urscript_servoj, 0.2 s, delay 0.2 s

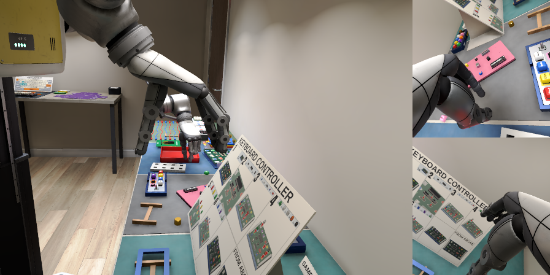R joints 78 77 -87 103 -103 35 -152, 626 -259 343, 4 2 -100, 91 41 5, 104, tips 9 -10 133, 25 112 135, 7 113 135, -11 113 131. L joints 12 72 -57 114 44 -22 11, 469 350 82, 1 -3 -100, -72 69 -3, 12, tips 15 -31 134, 17 -71 135, 7 -47 80, -11 -44 71. Torso joints 905. Base. Camera 754 -665 480, -20 94 -28, 97 22 6
servoj([1.3628, 1.3458, -1.5200, 1.8003, -1.7996, 0.6153, -2.6459]) # right
rq_move(0) # right
set_thumb([0.009, -0.010, 0.133]) # right
set_index([0.025, 0.112, 0.135]) # right
set_middle([0.007, 0.113, 0.135]) # right
set_ring([-0.011, 0.113, 0.131]) # right
servoj([0.2134, 1.2616, -0.9926, 1.9845, 0.7735, -0.3755, 0.1943]) # left
rq_move(226) # left
set_thumb([0.015, -0.031, 0.134]) # left
set_index([0.017, -0.071, 0.135]) # left
set_middle([0.007, -0.047, 0.080]) # left
set_ring([-0.011, -0.044, 0.071]) # left
set_torso([0.905])
set_base([0.000, 0.000, 0.0000])

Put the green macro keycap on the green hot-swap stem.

servoj([1.3626, 1.3468, -1.5200, 1.8024, -1.8018, 0.6152, -2.6437]) # right
servoj([0.1583, 1.0725, -0.8038, 1.7451, 0.6299, -0.4477, 0.3955]) # left
set_index([0.016, -0.070, 0.135]) # left
set_middle([0.006, -0.047, 0.080]) # left
set_base([0.000, 0.000, 0.0001])
